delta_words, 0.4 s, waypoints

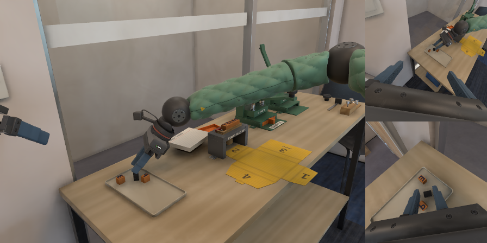R -160 427 726, -63 76 -12, -18 0 98, 32. L -298 179 424, 15 63 76, 97 4 -22, 110. Camera 478, -2 37 93, 100 4 0

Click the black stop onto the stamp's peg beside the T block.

R left 5 down 21 near 1 ccw 1 L right 0 tipaway 0
